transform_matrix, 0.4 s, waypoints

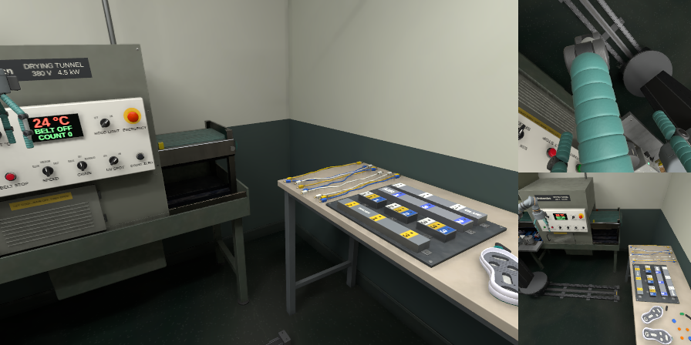R 585 89 1219, 0 0 -100, 0 -100 0, 128. Base. Camera 868 -868 1385, 41 85 -34, 89 -45 -5
matrix: 1.000 -0.001 0.000 0.585 -0.001 -1.000 0.000 0.089 0.000 0.000 -1.000 1.219; gripper: 0.128
base: 0.000 0.000 0.000

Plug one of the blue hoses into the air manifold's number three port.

matrix: 1.000 0.000 0.000 0.585 0.000 -1.000 0.000 0.089 0.000 0.000 -1.000 1.219
base: 0.008 0.000 0.000
